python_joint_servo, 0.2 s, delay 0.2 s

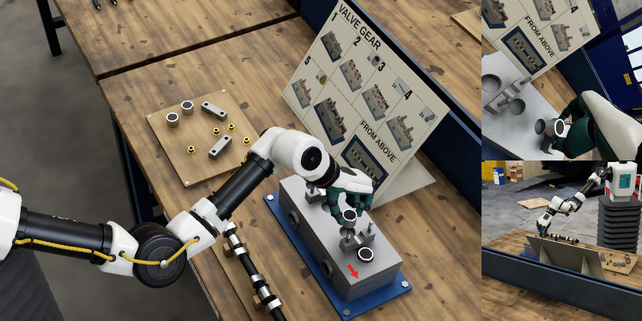R joints 35 43 67 9 -76 11, 492 -662 140, -19 -27 -95, 83 -56 0, 15, tips 15 25 124, 15 65 125, 7 45 63, -10 43 56, -22 42 51. Torso joints 401. Base. Camera -272 -834 1197, 56 31 -76, 49 -87 0
arm.servo_j([0.617, 0.753, 1.176, 0.159, -1.324, 0.194])
arm.gripper.move(0.015)
arm.move_thumb(0.015, 0.025, 0.124)
arm.move_index(0.015, 0.065, 0.125)
arm.move_middle(0.007, 0.045, 0.063)
arm.move_ring(-0.010, 0.043, 0.056)
arm.move_little(-0.022, 0.042, 0.051)
torso.move(0.401)
base.move(0.000, 0.000, 0.000)

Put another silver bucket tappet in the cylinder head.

arm.servo_j([0.585, 0.734, 1.142, 0.144, -1.259, 0.210])
arm.gripper.move(0.000)
arm.move_thumb(0.016, 0.040, 0.120)
arm.move_index(0.017, 0.051, 0.121)
arm.move_little(-0.021, 0.041, 0.052)
base.move(0.000, 0.000, 0.001)
